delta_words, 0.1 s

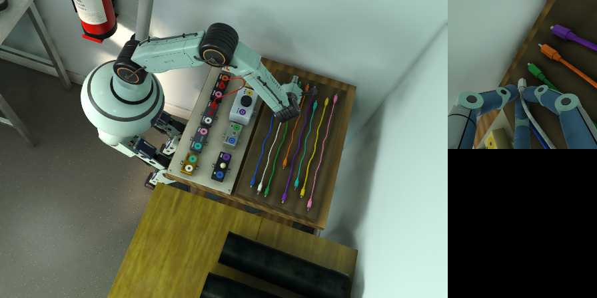R 376 1334 920, 26 56 79, -17 83 -53, 7, tips 0 -15 146, 9 5 146, -9 4 146. Base. Camera 2196, 7 90 43, 100 -8 0

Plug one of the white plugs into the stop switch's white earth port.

R up 9 tipaway 0 close 2t500503500i500500500m500500500 B500500500
